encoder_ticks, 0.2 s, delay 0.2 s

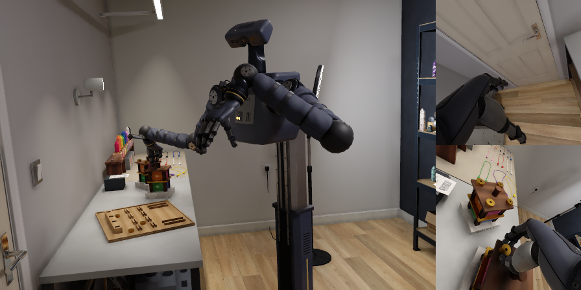R joints 2 44 54 64 -13 -92 74, 183 -816 179, 0 -1 -100, -72 -69 1, 18, tips 15 30 124, 24 63 125, 7 63 125, -10 41 57, -21 41 51. L joints 41 63 -13 129 64 -100 40, 457 320 435, 0 0 -100, -100 0 0, 96, tips 15 12 123, 21 -106 124, 4 -106 125, -13 -107 122, -28 -104 102. Torso joints 909. Base. Camera 1070 1307 625, -52 -84 -16, -84 54 -6
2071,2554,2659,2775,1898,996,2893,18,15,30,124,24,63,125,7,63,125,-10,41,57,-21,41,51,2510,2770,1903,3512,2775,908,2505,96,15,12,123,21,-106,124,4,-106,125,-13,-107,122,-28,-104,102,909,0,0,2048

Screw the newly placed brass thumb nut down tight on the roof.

2260,2632,2594,2529,1795,909,3143,3,16,40,121,22,59,123,6,57,122,-10,43,55,-21,41,51,2508,2772,1906,3513,2777,909,2505,96,15,12,123,21,-106,124,4,-106,125,-13,-107,122,-28,-104,102,909,0,0,2048
